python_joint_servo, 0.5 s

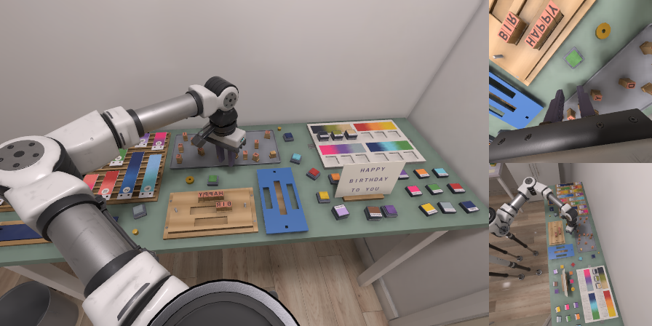R joints -45 99 93 107 82 84 -18, 720 -68 62, -1 0 -100, 68 74 0, 25. Torso joints 582. Base. Head -13 48. Camera 247 -17 572, 65 -15 -74, -22 -98 0
arm.servo_j([-0.791, 1.727, 1.627, 1.862, 1.433, 1.475, -0.318])
arm.gripper.move(0.025)
torso.move(0.582)
base.move(0.000, 0.000, 0.000)
head.move(-0.221, 0.836)

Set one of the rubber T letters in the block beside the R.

arm.servo_j([-0.539, 1.713, 1.695, 1.450, 1.419, 1.464, -0.870])
